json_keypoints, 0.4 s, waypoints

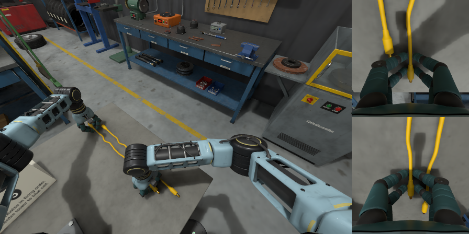R 284 105 15, -1 0 -100, 77 -63 0, 7, tips 18 -11 131, 19 12 131, -19 16 131, -19 -14 131. L 562 440 15, 1 1 -100, -76 65 0, 9, tips 18 12 130, 19 -13 131, -19 -14 131, -19 15 131. Base. Head 0 49. Camera 128 0 590, 66 0 -75, 0 -100 0
{"right": {"points": [284.3, 105.9, 134.7, 273.1, 114.0, 14.7, 294.1, 96.8, 14.7], "thumb": [18.4, -11.3, 130.7], "index": [18.6, 12.1, 130.6], "middle": [-18.6, 15.6, 131.1], "ring": [-18.6, -14.0, 131.1]}, "left": {"points": [560.6, 438.6, 134.6, 551.0, 448.9, 14.6, 572.7, 430.4, 14.7], "thumb": [18.2, 12.0, 130.4], "index": [18.6, -12.7, 130.6], "middle": [-18.6, -14.0, 131.1], "ring": [-18.6, 15.2, 131.1]}, "base": [0.0, 0.0, 0.000], "head": [-0.002, 0.851]}

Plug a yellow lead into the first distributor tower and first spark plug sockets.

{"right": {"points": [285.2, 106.0, 129.5, 276.8, 111.7, 9.5, 292.2, 99.0, 9.5], "thumb": [18.4, 9.6, 119.4], "index": [18.6, -19.3, 111.8], "middle": [-18.6, -17.6, 112.3], "ring": [-18.6, 19.0, 111.3]}, "left": {"points": [560.9, 439.8, 129.5, 554.1, 447.4, 9.5, 569.3, 434.4, 9.5], "thumb": [18.2, -9.8, 118.1], "index": [18.6, 20.8, 109.1], "middle": [-18.6, 21.4, 108.9], "ring": [-18.6, -21.2, 108.8]}}
